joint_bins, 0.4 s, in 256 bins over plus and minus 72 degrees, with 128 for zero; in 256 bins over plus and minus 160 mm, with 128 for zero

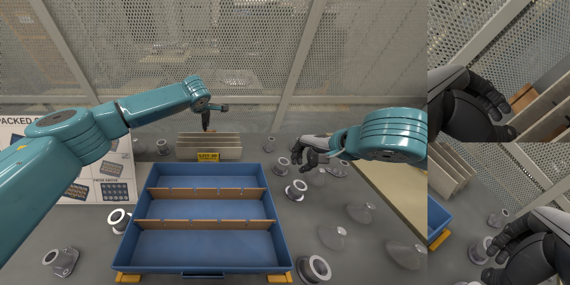R joints 96 71 -82 137 60 -80 68, 438 -260 1016, 0 0 -100, 100 0 0, 16, tips 15 31 124, 24 62 125, 6 62 125. L joints 96 10 -84 68 52 -73 61, 662 37 1003, 4 0 -100, -100 -1 -4, 16, tips 15 -31 125, 24 -62 125, 7 -63 125. Torso joints 288. Base. Head 0 41. Camera 160 0 1350, 75 0 -66, 0 -100 0

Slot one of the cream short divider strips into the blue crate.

128 128 128 128 128 128 128 42 128 128 128 128 128 128 128 128 128 123 113 129 94 128 142 114 44 128 128 128 128 128 128 128 128 128 128 128 128 128 128 128
